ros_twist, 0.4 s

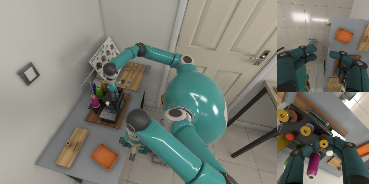R 495 87 187, 1 0 -100, -69 72 -1, 15, tips 0 -16 146, 12 16 146, -12 16 147. L 233 411 313, 1 0 -100, 100 8 1, 30, tips 0 24 129, 12 -23 131, -12 -23 131. Base. Camera 179 618 918, 17 -64 -75, -95 -30 4

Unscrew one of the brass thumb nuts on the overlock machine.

right_twist: {linear: {x: 0.001, y: 0.003, z: 0.001}, angular: {x: -0.01, y: -0.01, z: 2.07}}
right_gripper: {position: 0.001}
right_thumb: {thumb_x: 0.000, thumb_y: 0.000, thumb_z: 0.000}
right_index: {index_x: 0.000, index_y: 0.000, index_z: 0.000}
right_middle: {middle_x: 0.000, middle_y: 0.000, middle_z: 0.000}
left_twist: {linear: {x: 0.000, y: 0.000, z: 0.000}, angular: {x: 0.00, y: 0.00, z: 0.00}}
left_gripper: {position: 0.030}
left_thumb: {thumb_x: 0.000, thumb_y: 0.000, thumb_z: 0.000}
left_index: {index_x: 0.000, index_y: 0.000, index_z: 0.000}
left_middle: {middle_x: 0.000, middle_y: 0.000, middle_z: 0.000}
cmd_vel: {linear: {x: 0.000, y: 0.000}, angular: {z: 0.000}}
